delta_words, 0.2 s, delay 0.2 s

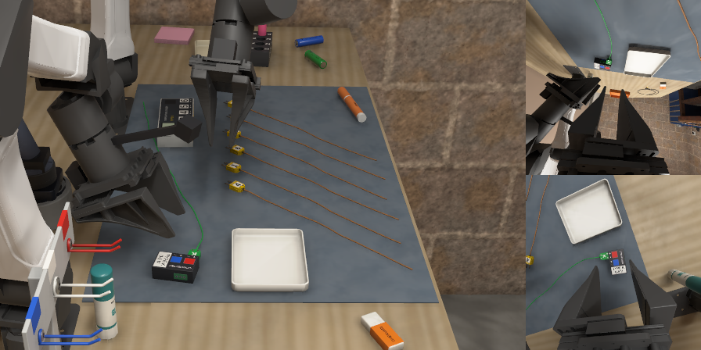R -100 569 830, 43 90 -8, -15 -2 -99, 51. L -43 518 950, -12 76 -64, 99 3 -15, 25. Camera 656, 1 52 86, 100 -3 0

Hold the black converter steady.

R right 2 up 7 near 1 tipaway 0 L tipaway 0
